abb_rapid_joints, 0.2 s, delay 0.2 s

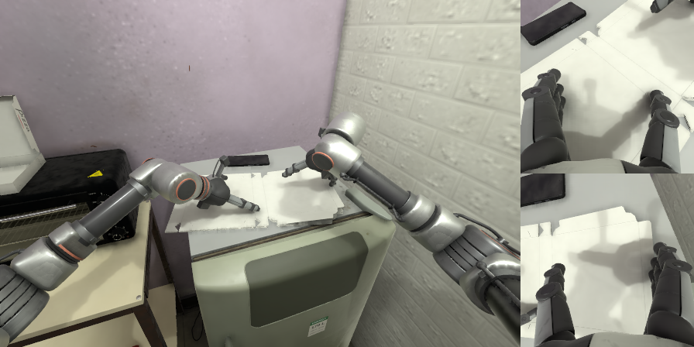R joints 62 35 -48 100 46 -91 142, 739 -267 59, 56 7 -83, -7 -99 -13, 126, tips 0 -76 145, 23 74 147, 0 74 147, -23 74 146. L joints 65 20 -56 79 -121 55 -96, 718 -34 25, 55 -57 -61, -77 -63 -11, 126, tips 0 76 145, 23 -74 147, 0 -74 147, -23 -75 146. Torso joints 881. Base. Head -9 32. Camera 137 -15 454, 84 -13 -52, -16 -99 0
T_ROB_R: MoveAbsJ [62.1,34.6,-47.9,100.0,46.2,-91.1,142.1], vmax, fine, tool0;
T_ROB_R: g_MoveTo 126.1;
T_ROB_R: Set_thumb [0.0,-75.6,145.0];
T_ROB_R: Set_index [23.0,73.7,146.7];
T_ROB_R: Set_middle [0.0,73.7,146.7];
T_ROB_R: Set_ring [-23.0,74.2,146.5];
T_ROB_L: MoveAbsJ [65.1,19.6,-56.5,78.9,-120.7,54.9,-95.7], vmax, fine, tool0;
T_ROB_L: g_MoveTo 126.1;
T_ROB_L: Set_thumb [0.0,76.1,144.5];
T_ROB_L: Set_index [23.0,-74.1,146.5];
T_ROB_L: Set_middle [0.0,-74.1,146.5];
T_ROB_L: Set_ring [-23.0,-74.5,146.5];
Set_torso [881.2];
Set_base [0.0,0.0,0.0];
Set_head [-9.0,31.5];

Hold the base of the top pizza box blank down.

T_ROB_R: MoveAbsJ [66.1,33.7,-47.3,100.1,47.9,-93.2,143.4], vmax, fine, tool0;
T_ROB_R: Set_thumb [0.0,-75.3,145.1];
T_ROB_R: Set_index [23.0,73.6,146.8];
T_ROB_R: Set_middle [0.0,73.6,146.8];
T_ROB_R: Set_ring [-23.0,65.0,149.4];
T_ROB_L: MoveAbsJ [64.1,19.1,-55.7,78.3,-121.1,55.1,-96.8], vmax, fine, tool0;
T_ROB_L: Set_thumb [0.0,75.1,144.5];
T_ROB_L: Set_ring [-23.0,-67.5,148.5];
